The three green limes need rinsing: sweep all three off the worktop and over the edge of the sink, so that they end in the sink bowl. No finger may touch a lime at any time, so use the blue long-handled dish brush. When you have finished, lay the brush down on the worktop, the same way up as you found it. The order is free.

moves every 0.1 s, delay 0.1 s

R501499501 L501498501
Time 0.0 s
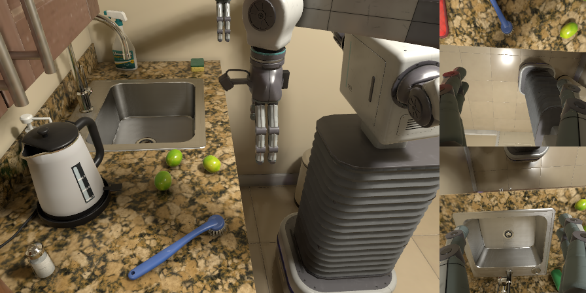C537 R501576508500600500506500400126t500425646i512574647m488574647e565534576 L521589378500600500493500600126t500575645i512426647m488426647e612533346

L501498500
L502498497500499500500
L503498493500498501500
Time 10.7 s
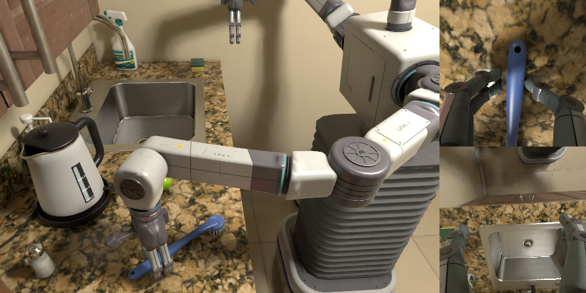C537 R512591546500600500507500400126t500425646i512574647m488574647e582553606 L465651346499600493442505581031t500526645i512478647m488478647e563594356

Lt500496500i500505500m500505500
Lt500496500i500505500m500505500
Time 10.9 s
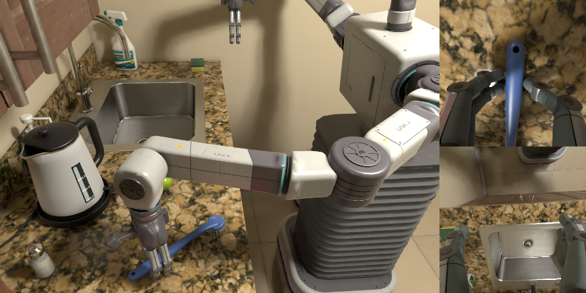C537 R512591546500600500507500400126t500425646i512574647m488574647e582553606 L465652346499600493442505581026t500523645i512480647m488480647e563594356

Lt500501500i500505500m500505500
Lt500496499i500504499m500503499
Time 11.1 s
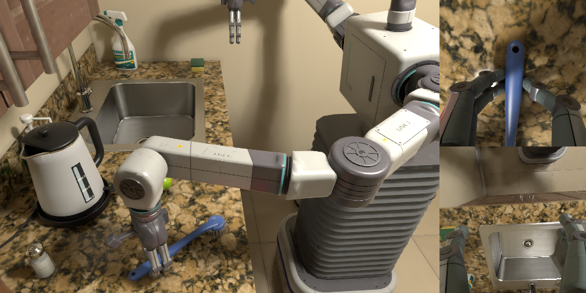C537 R512591546500600500507500400126t500425646i512574647m488574647e582553606 L465651346499600493442505581022t500522645i512483647m488483647e563594356

Lt500486495i500510496m500510496
Lt500477490i500515493m500515493
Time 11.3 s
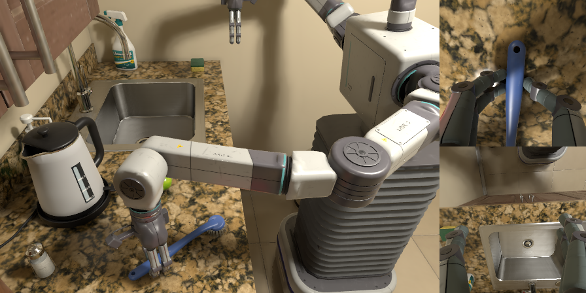C537 R512591546500600500507500400126t500425646i512574647m488574647e582553606 L465651346499600493442505581022t500523645i512484647m488484647e563594356

Lt500475489i500517492m500517492
Li500518493m500517493
hold
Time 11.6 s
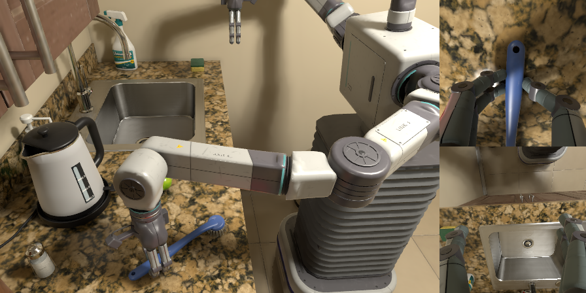C537 R512591546500600500507500400126t500425646i512574647m488574647e582553606 L465652346499600493442505581019t500521645i512485646m488485646e563594356

hold
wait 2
L502496500
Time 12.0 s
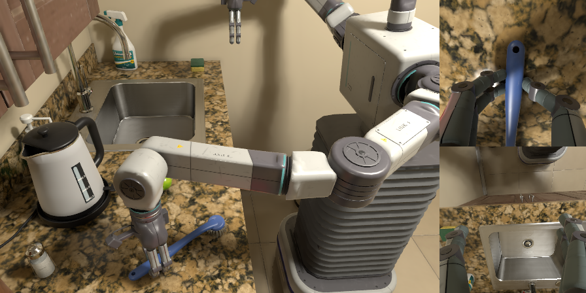C537 R512591546500600500507500400126t500425646i512574647m488574647e582553606 L465652346499600493442505581019t500520645i512484646m488485646e563594356

L502492501
L502482505500502501500
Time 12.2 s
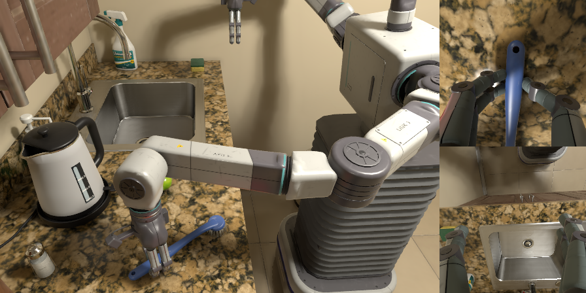C537 R512591546500600500507500400126t500425646i512574647m488574647e582553606 L465651346499600493442505581019t500520645i512484646m488485646e563594356

L504473511500507501500
L508468524500517500500
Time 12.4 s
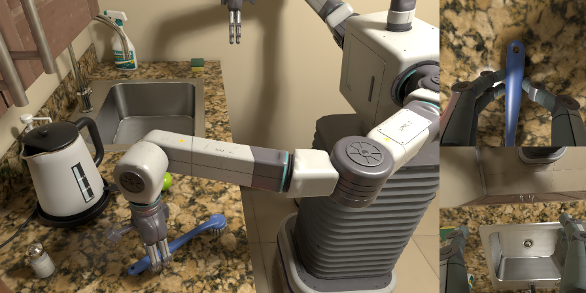C537 R512591546500600500507500400126t500425646i512574647m488574647e582553606 L465647347498600493444505583019t500520645i512484646m488484646e564593355

L511469539500527499500
L512477547500532499500e504493496
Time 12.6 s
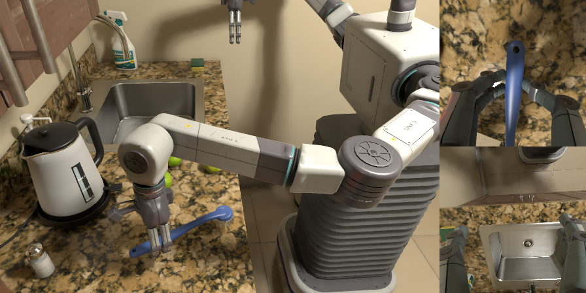C537 R512591546500600500507500400126t500425646i512574647m488574647e582553606 L468639356497600493464505593019t500520645i512484646m488484646e566590352

L513486551500535499500e501495498
L513493552500536498500e499500502
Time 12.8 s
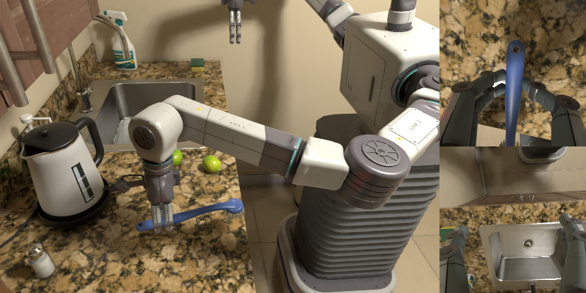C537 R512591546500600500506500400126t500425646i512574647m488574647e582553606 L470636364495600493482506598019t500520645i512484646m488484646e567590351

L513497554500537498500e497500504
L514499553500537499500
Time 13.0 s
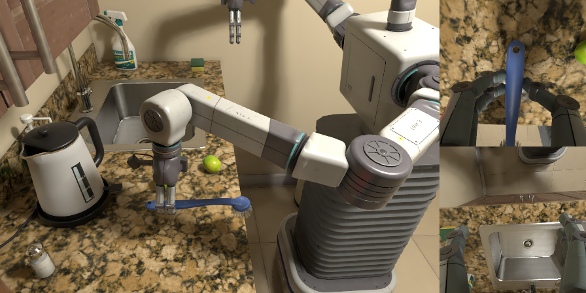C537 R512591546500600500507500400126t500425646i512574647m488574647e582553606 L472635376495600494510506599019t500520645i512484646m488484646e568589350

L514499552500537499500
L514499554500537498500
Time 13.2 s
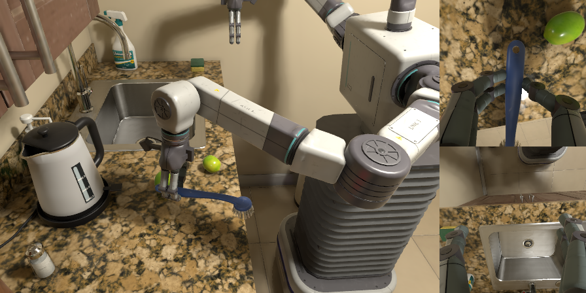C537 R512591546500600500507500400126t500425646i512574647m488574647e582553606 L475635387494600495538507592019t500520645i512484646m488484646e567589351

L513499552500536498500
L513499552500536499500e487500515
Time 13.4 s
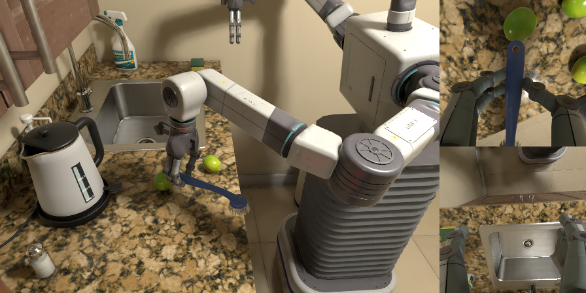C537 R512591546500600500507500400126t500425646i512574647m488574647e582553606 L478635399494600497562506578019t500520645i512484646m488484646e565590353

L513499552500536499500e487498516
L514498554500537499500e486499519
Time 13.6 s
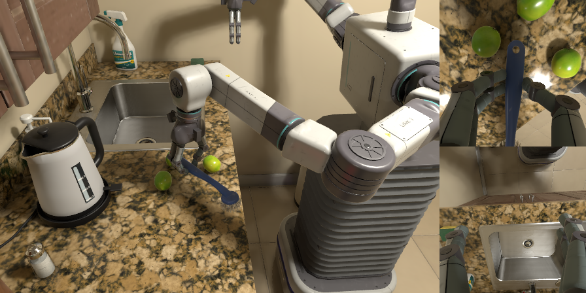C537 R512591546500600500507500400126t500425646i512574647m488574647e582553606 L480636411494600498581506559019t500520645i512484646m488484646e563590355

L513498553500537499500e485500521
L513498552500537500500
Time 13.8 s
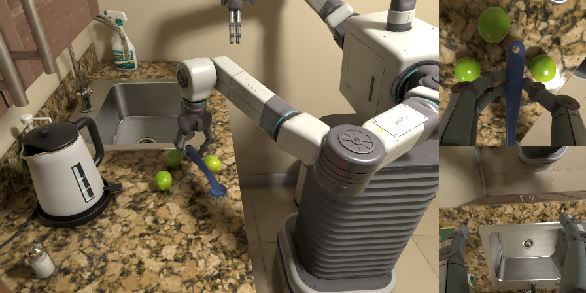C537 R512591546500600500507500400126t500425646i512574647m488574647e582552606 L484635426494600500596506527019t500520645i512484646m488484646e559589361

L513499551499536500500
L513499551499536500500
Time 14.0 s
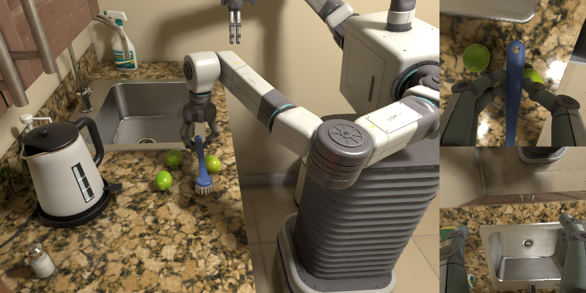C537 R512591546500600500507500400126t500425646i512574647m488574647e582553606 L486636434494600501600506507019t500520645i512484646m488484646e557590363

L512499548500534500500
L510499537500527500500e489498523
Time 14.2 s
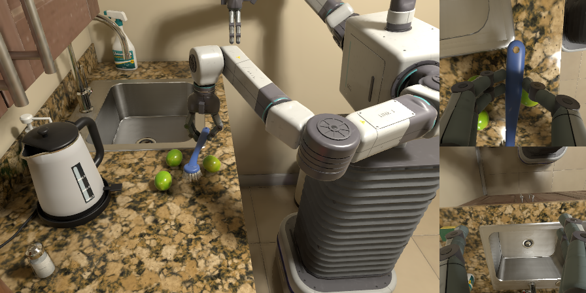C537 R512591546500600500507500400126t500425646i512574647m488574647e582553606 L488636445495600502598506480019t500520645i512484646m488484646e554590369

L508498526500519500500
L505498512500509500500
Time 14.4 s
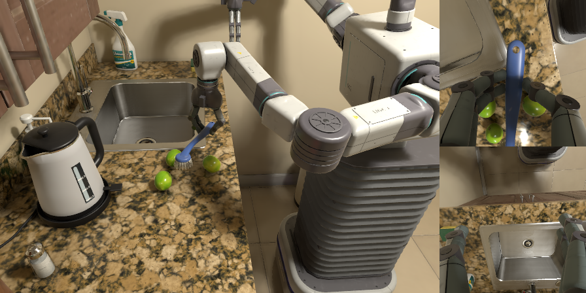C537 R512591547500600500507500400126t500425646i512574647m488574647e582553606 L490636453495600502592505462019t500520645i512484646m488484646e551590374

hold
L501499498500500500500
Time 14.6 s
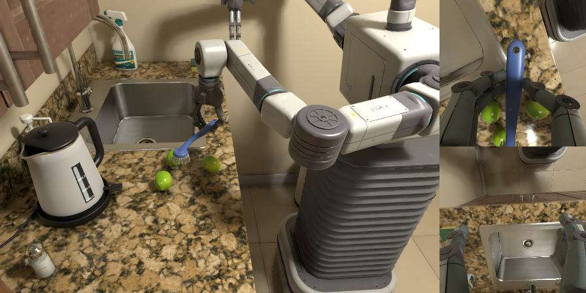C537 R512591547500600500507500400126t500425646i512574647m488574647e582552606 L491636455495600502590505458019t500520645i512484646m488484646e551589376

hold
L501500500
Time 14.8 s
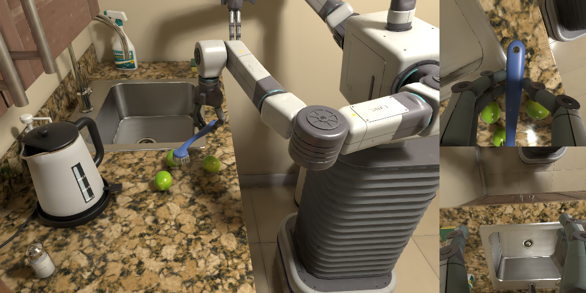C537 R512591546500600500507500400126t500425646i512574647m488574647e582552606 L490636455495600503590505458019t500520645i512484646m488484646e551589376

L503509501
L504519502499501501500
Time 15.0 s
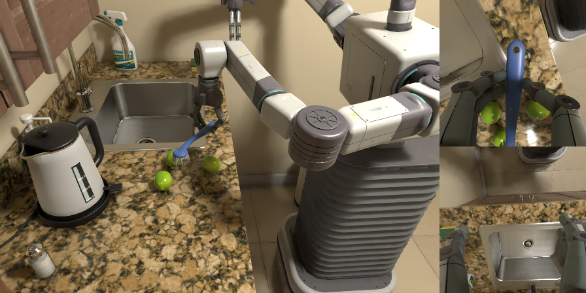C537 R512591546500600500507500400126t500425646i512574647m488574647e582552606 L490636455495600503590505458019t500520645i512484646m488484646e550590376

L503525501
L502526500
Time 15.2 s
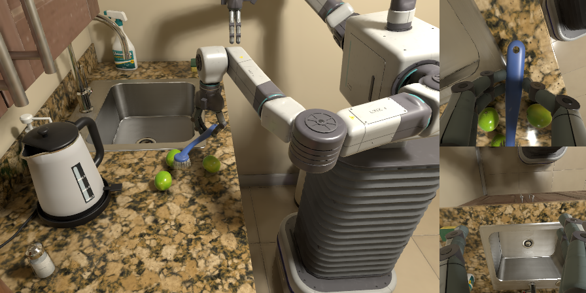C537 R512591547500600500507500400126t500425646i512574647m488574647e582552606 L491642456495600502590505457019t500520645i512484646m488484646e551592376

L501520499
L499510501
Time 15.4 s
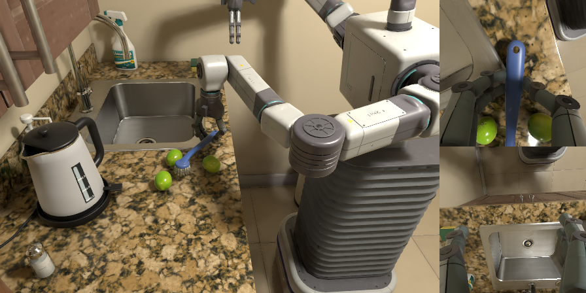C537 R512591546500600500507500400126t500425646i512574647m488574647e582552606 L491648456495600502590505457019t500520645i512484646m488484646e551595376

L494504506
L489500511500501500500
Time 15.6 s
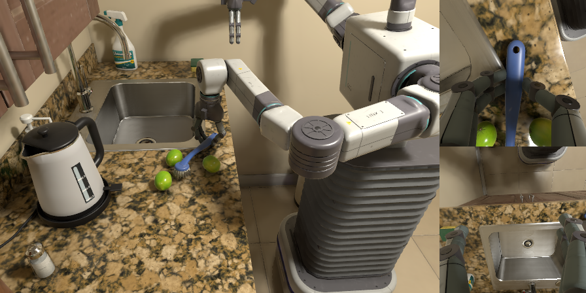C537 R512591546500600500507500400126t500425646i512574647m488574647e582552606 L490650457495600502590505457019t500520645i512484646m488484646e551596377

L485498516500504500500
L486498518500507500500e491495525
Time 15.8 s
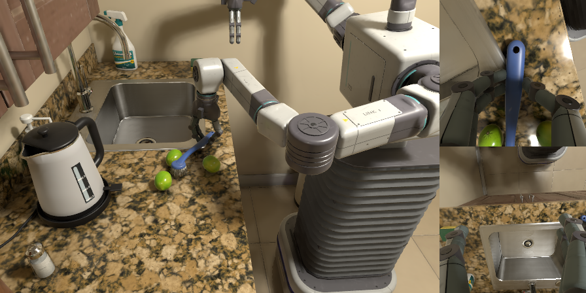C537 R512591546500600500507500400126t500425646i512574647m488574647e582552606 L487650460495600502590505456019t500520645i512484646m488484646e549596380

L491498515500513501500
L497498509500517501500
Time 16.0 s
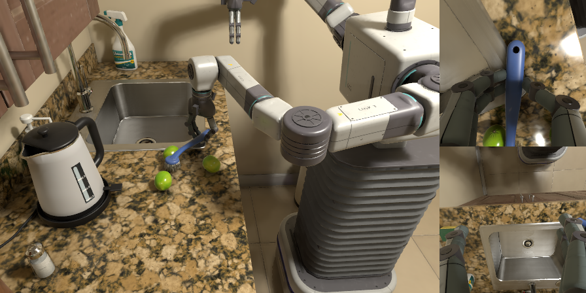C537 R512591547500600500507500400126t500425646i512574647m488574647e582553606 L484650464496600502586505450019t500520645i512484646m488484646e547595385

L499497506500518501500
L499497509500518500500
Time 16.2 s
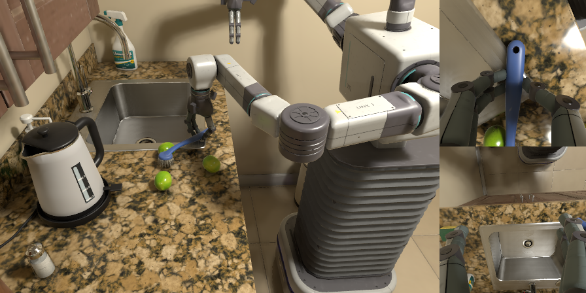C537 R512591547500600500506500400126t500425646i512574647m488574647e582553606 L483650466496600503579505439019t500520645i512484646m488484646e547595388

L493498520500513500500
L486499531500507500500
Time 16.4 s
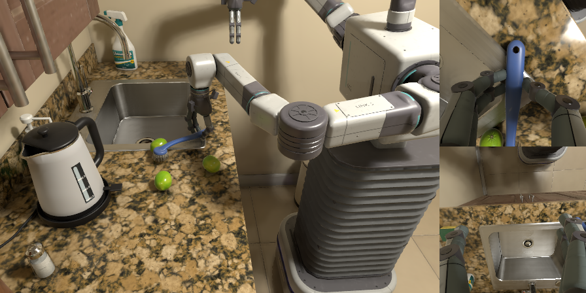C537 R512591546500600500507500400126t500425646i512574647m488574647e582553606 L483650468496600503570505429019t500520645i512484646m488484646e546595390

L482498538500503501500
L483494536t500477490i500518492m500518492
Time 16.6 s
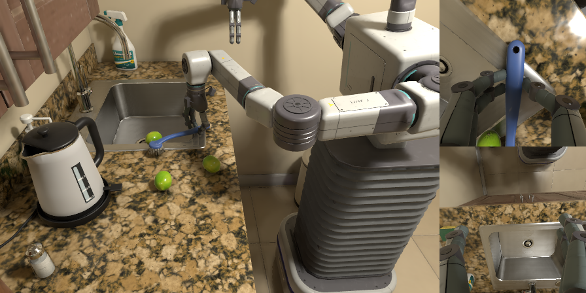C537 R512591547500600500506500400126t500425646i512574647m488574647e582553606 L478650478497600503567505426019t500520645i512484646m488484646e544594403

L495481520e499488527
L510469500500498501500e499484497
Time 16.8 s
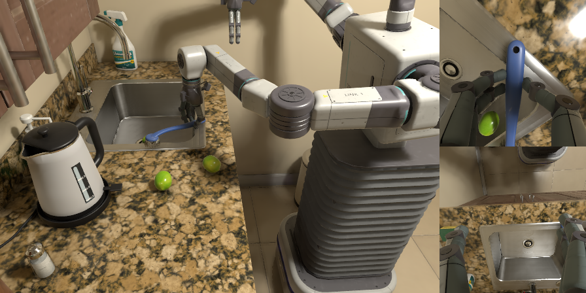C537 R512591547500600500506500400126t500425646i512574647m488574647e582553606 L475648484497600503567505426019t500520645i512485646m488484646e544594408

L524468480500497501500e501489470
L533475469500497500500e504495456
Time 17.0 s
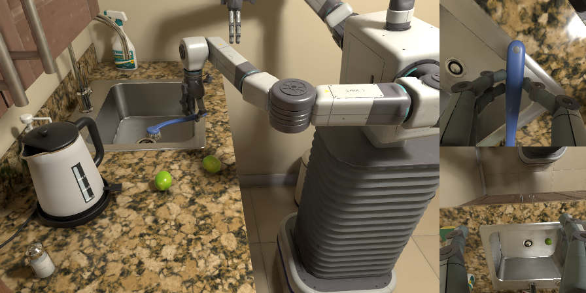C537 R512591547500600500507500400126t500425646i512574647m488574647e582552606 L479641482496600503568505427019t500520645i512485646m488484646e544590408

L537483466501496500500e507498452
L540490467500496499500
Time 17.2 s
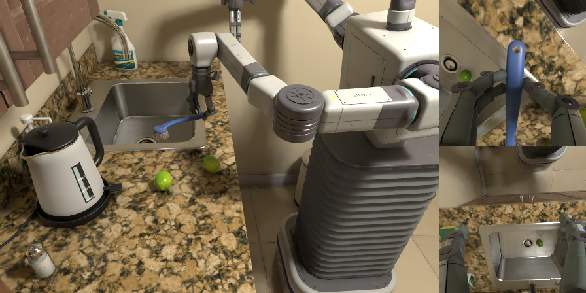C537 R512591546500600500507500400126t500425646i512574647m488574647e582552606 L486636475495600504570506429019t500520645i512485646m488484646e545588397

L541494467500496499500
L542497466500496500500
